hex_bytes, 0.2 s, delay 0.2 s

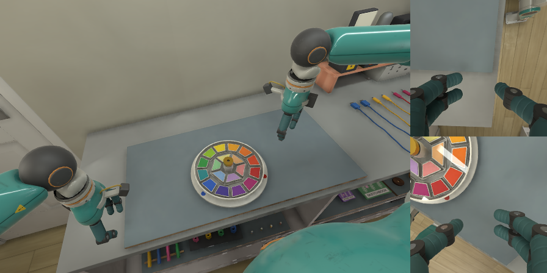R 194 422 398, 0 100 1, 56 0 83, 40, tips 0 -29 146, 12 28 147, -12 28 147. L -270 473 174, -1 100 0, 24 0 -97, 41, tips 0 30 145, 12 -29 146, -12 -29 146. Base. Camera 591, -7 73 68, 100 9 0

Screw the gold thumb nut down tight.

done
